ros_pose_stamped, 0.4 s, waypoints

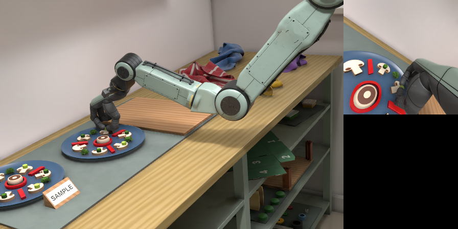R 790 101 23, 2 0 -100, 99 -15 2, 1, tips 23 41 128, 25 68 130, 8 53 80, -13 50 71. Base. Camera -275 1278 627, 53 -78 -34, -84 -53 -10
pose: {position: {x: 0.7899, y: 0.1014, z: 0.0232}, orientation: {x: 0.759, y: 0.651, z: 0.008, w: 0.008}}
gripper: {position: 0.0006}
thumb: {thumb_x: 0.0225, thumb_y: 0.0408, thumb_z: 0.1283}
index: {index_x: 0.0249, index_y: 0.0682, index_z: 0.1303}
middle: {middle_x: 0.0085, middle_y: 0.0527, middle_z: 0.0799}
ring: {ring_x: -0.0135, ring_y: 0.0505, ring_z: 0.0711}
base: {forward: 0.0000, left: 0.0000, turn_left: 0.000}

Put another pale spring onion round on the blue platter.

pose: {position: {x: 0.7899, y: 0.0999, z: 0.0231}, orientation: {x: 0.759, y: 0.651, z: 0.008, w: 0.008}}
gripper: {position: 0.0005}
thumb: {thumb_x: 0.0222, thumb_y: 0.0427, thumb_z: 0.1275}
index: {index_x: 0.0254, index_y: 0.0654, index_z: 0.1286}
middle: {middle_x: 0.0084, middle_y: 0.0527, middle_z: 0.0807}
ring: {ring_x: -0.0135, ring_y: 0.0506, ring_z: 0.0712}
